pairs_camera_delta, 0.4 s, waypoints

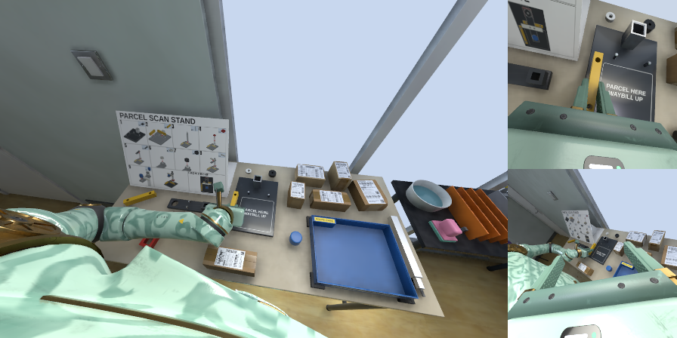R 304 -11 175, -64 -18 75, 77 -21 60, 110. L -76 136 597, 9 1 100, 99 13 -9, 15. Base. Head 22 49. Camera 594, 0 -65 -76

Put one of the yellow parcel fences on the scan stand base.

R: position x=+0 y=+0 z=+0 | L: position x=-1 y=+8 z=+10 rotation rx=+0.0 ry=+0.0 rz=+0.0 grip=-14 | base forward=+0 left=+0 turn_left=+0.0 | head pan=-0.1 tilt=-0.1
